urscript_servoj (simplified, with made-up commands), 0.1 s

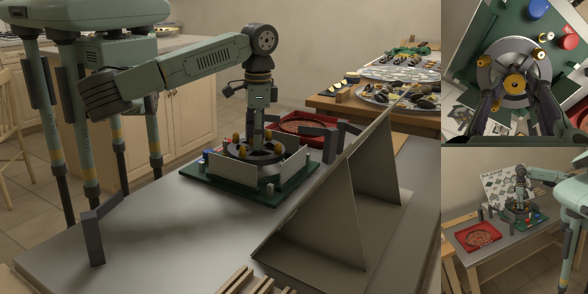R joints 52 104 -69 111 -69 104 -157, 644 44 103, 0 0 -100, -65 76 0, 43. Torso joints 553. Base. Camera 1114 -643 445, -60 70 -40, 76 64 -2
servoj([0.9109, 1.8189, -1.2047, 1.9393, -1.1976, 1.8101, -2.7316])
rq_move(164)
set_torso([0.553])
set_base([0.000, 0.000, 0.0000])

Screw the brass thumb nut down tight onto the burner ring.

servoj([0.9110, 1.8178, -1.2053, 1.9388, -1.1983, 1.8100, -2.7337])
rq_move(196)
